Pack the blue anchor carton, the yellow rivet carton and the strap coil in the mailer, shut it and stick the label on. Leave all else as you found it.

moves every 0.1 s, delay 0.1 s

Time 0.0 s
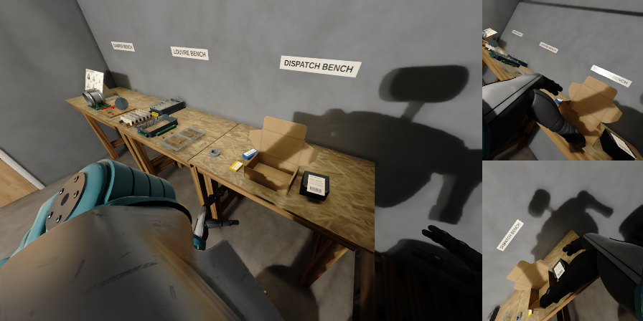C540 R590579281449510586584527547096t515488623i521606624m504606625e565609175 L486621328584514552548526416096t515512623i521394624m504394625e403584262 E552540

hold
B502503502
B507509506
B513518513
B519528519
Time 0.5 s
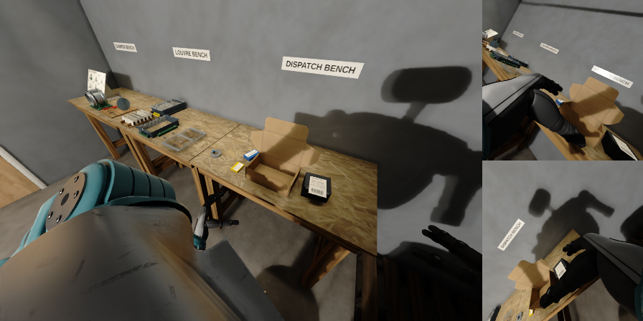C540 R590579282449510586584527547096t515488623i521606624m504606625e565609176 L485621329584514552548526416096t515512623i521394624m504394625e402584263 E552540

B524536524
B529542529
B532547533
B534551535
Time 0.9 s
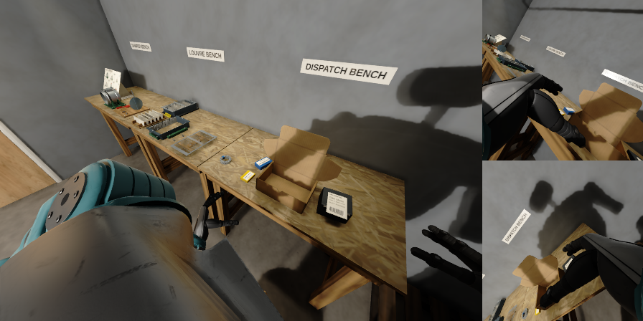C540 R590579282449510586584527547096t515488623i521606624m504606625e565609175 L485621328584514552548526416096t515512623i521394624m504394625e402584263 E552540

B536553536
B536553536
B535552535
B532548534
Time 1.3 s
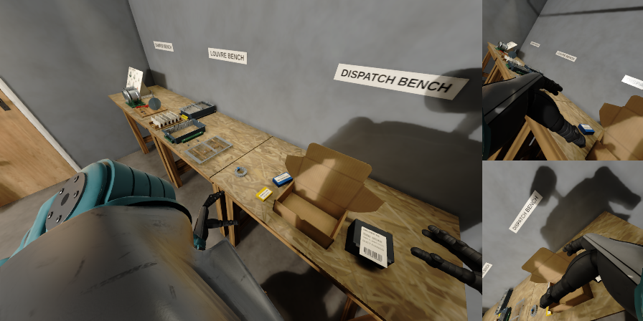C540 R590579281449510585584527547096t515488623i521606624m504606625e564609170 L485621328584514552547526416096t515512623i521394624m504394625e403584260 E552540

B529544531
B526538526
B521530521
B515522516
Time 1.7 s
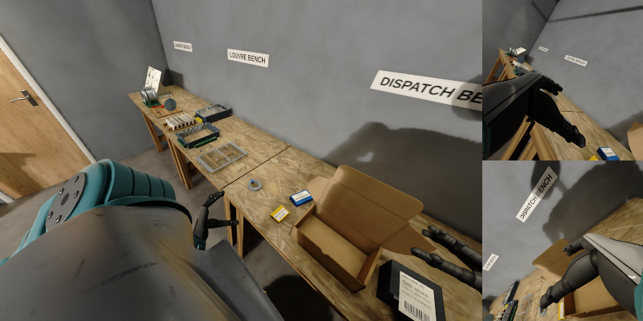C540 R590579281449510585584527547096t515488623i521606624m504606625e565609174 L486622328584514552547526416096t515512623i521394624m504394625e403584261 E552540

B509513509
hold
hold
hold
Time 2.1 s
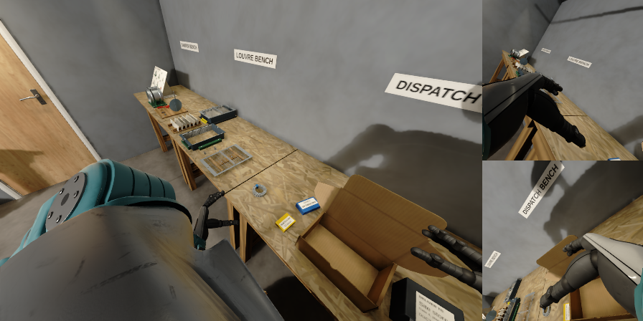C540 R590579281449510586584527547096t515488623i521606624m504606625e565609175 L486621328584514552547526416096t515512623i521394624m504394625e402584263 E552540

hold
hold
hold
hold
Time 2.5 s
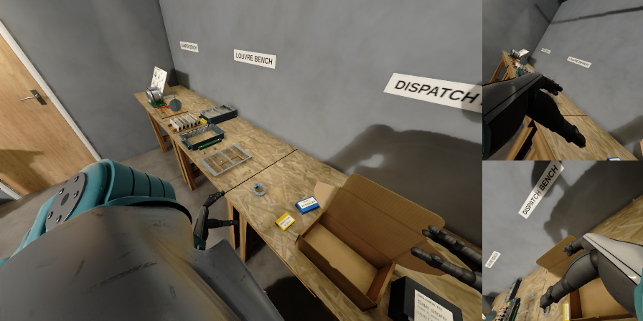C540 R590579281449510586584527547096t515488623i521606624m504606625e565609174 L486621328584514552548526416096t515512623i521394624m504394625e403584262 E552540

hold
E491502
E467507
E434515
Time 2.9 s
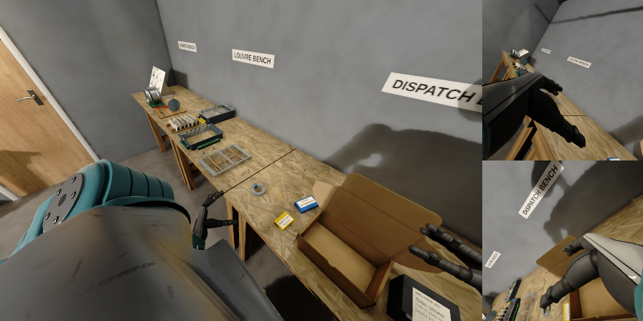C541 R585579289443510581580527553096t515488623i521606624m504606625e568608180 L478621327580514558554526420096t515512623i521394624m504394625e400584255 E548541

E402522
E380527
E372528
E380527
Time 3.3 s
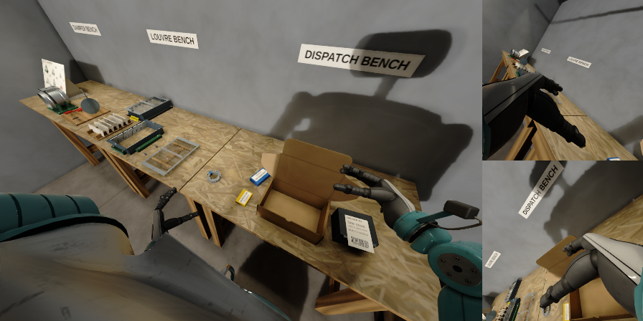C547 R550576321413510549550527582096t515488623i521606624m504606625e581606216 L436619310547514587583526450096t515512623i521394624m504394625e396581212 E522547

E404521
E439514
hold
hold
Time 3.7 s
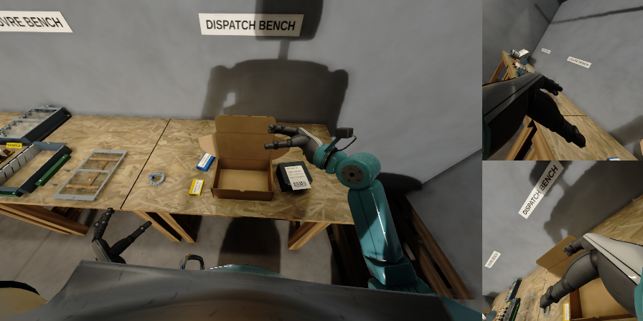C551 R515575334402510517519527594096t515488623i521606624m504606625e579604245 L411617286516514598595526481096t515512623i521394624m504394625e407580180 E503551

hold
hold
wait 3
Li499500500m500504500
Li498500500m500524497
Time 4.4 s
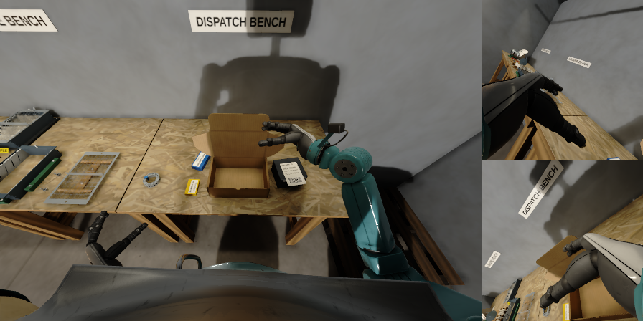C551 R514575334402510517519527595096t515488623i521606624m504606625e579604246 L411617285515514598595526482096t515512623i521394624m504395625e408579179 E502551

Li496500500m501550480
Li495500500m502554456
Lm501533457
Lm501512474
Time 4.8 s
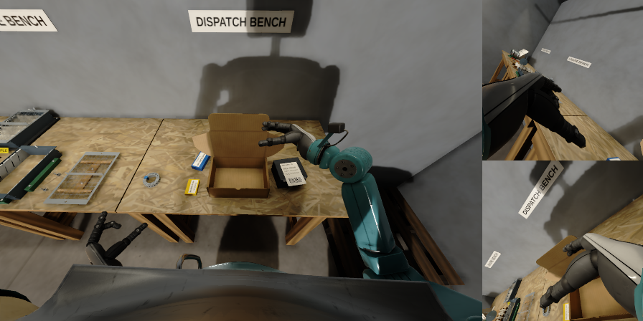C551 R514575334402510517519527595096t515488623i521606624m504606625e579604246 L411617285515514598595526482072t515512623i516395624m505454586e408579179 E502551

hold
Lm501501495
Lt500499501i500503501
L504503508499504500500t500495501i500504501m500500497
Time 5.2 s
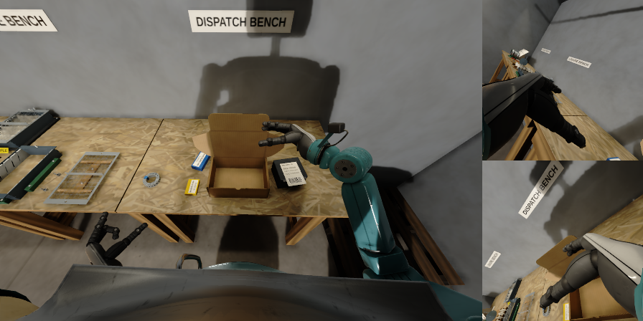C551 R514575334402510517519527595096t515488623i521606624m504606625e579604246 L411617285516514598595526481070t515512623i515398625m506456575e408579179 E502551

L508507518498509501500
L512511527497513502500t500498501
L515513533496516502500t500494502i500503501m500500499
L514512532496516502500t500498501i500497499m500501500
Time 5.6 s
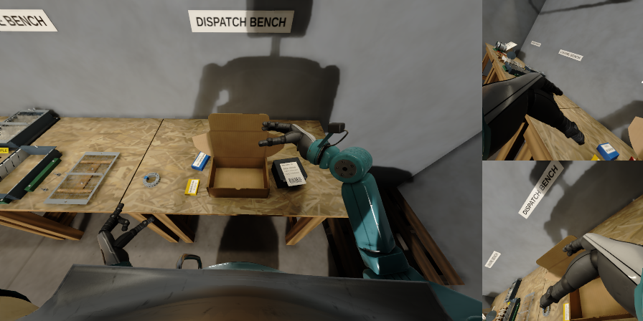C551 R514575334402510517519527594096t515488623i521606624m504606625e579604246 L417621295532518593590527464062t515507625i516405627m506456574e402583187 E502551

L511510526496514502500t500495501i500499500m500500499
L508509520496511502500t500491502i500506501m500500497
L506508517496509502500t500501499i500498499m500500501
L506508520496509503500t500501500i500501500m500500501
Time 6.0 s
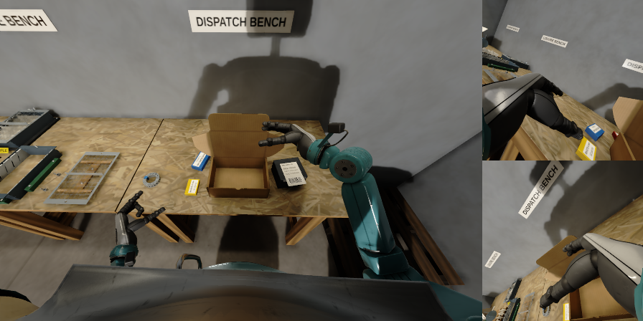C551 R514575334402510517519527595096t515488623i521606624m504606625e579604246 L421626306548525584580527446056t516501626i516405627m506457573e396586195 E502551

L506510524495511504500t500507498i500494498m500500502
L505510523494511504500t500503499
L503509518494509504500
L501509518494508504500
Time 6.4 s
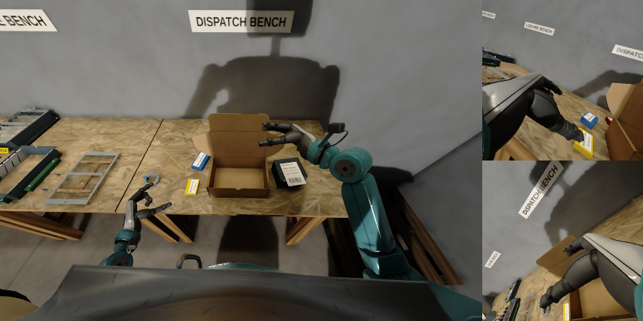C551 R514575334402510517519527594096t515488623i521606624m504606625e579604246 L424630315558534574570526433062t515505625i516401625m506456574e392587204 E502551

L500510521493509505500
L498509521493508505500
L496508518494507505500
L494507518493506506500e495501517
